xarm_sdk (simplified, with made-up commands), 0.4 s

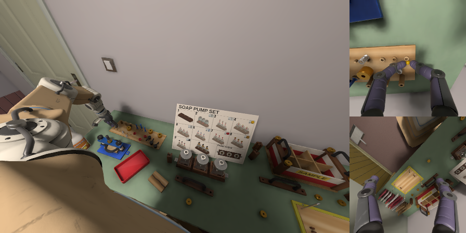R 282 -314 356, 0 0 -100, 50 87 0, 126, tips 0 -74 146, 0 74 147. L 274 733 22, 18 5 -98, -25 97 0, 7, tips 0 13 145, 0 -11 145. Base. Head 38 42. Camera 89 53 623, 59 45 -67, 61 -79 0
right.set_servo_cartesian([282.3, -313.8, 356.0, -179.8, 0.1, 150.0])
right.set_gripper_position(850)
right.move_thumb(0.0, -74.4, 146.1)
right.move_index(0.0, 73.7, 146.7)
left.set_servo_cartesian([273.6, 733.2, 21.8, 179.9, 11.0, -165.6])
left.set_gripper_position(50)
left.move_thumb(0.0, 12.7, 144.7)
left.move_index(0.0, -11.3, 145.1)
base.move(0.0, 0.0, 0.0)
head.move(37.6, 42.1)

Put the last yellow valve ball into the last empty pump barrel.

right.set_servo_cartesian([282.3, -313.7, 356.1, -179.8, 0.1, 150.0])
right.move_index(0.0, 73.6, 146.8)
left.set_servo_cartesian([273.5, 733.1, 21.7, 180.0, 11.0, -165.6])
left.set_gripper_position(56)
left.move_thumb(0.0, 13.8, 145.7)
left.move_index(0.0, -13.0, 145.7)
